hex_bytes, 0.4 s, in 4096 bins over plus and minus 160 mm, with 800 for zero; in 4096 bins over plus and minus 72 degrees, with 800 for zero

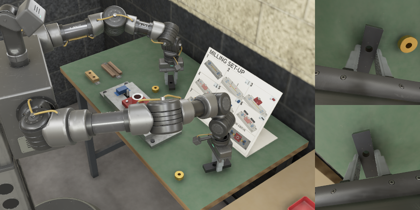R 208 1134 1019, 0 100 -1, -30 0 95, 30. L 48 1135 1547, 0 100 0, -100 0 -9, 30. Base. Camera 1163, -1 64 77, 100 1 0

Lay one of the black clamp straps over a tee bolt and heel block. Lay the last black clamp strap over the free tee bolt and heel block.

927A3558D7FD80296BFF48F9A1D56D7FF7FE728FF5800800800
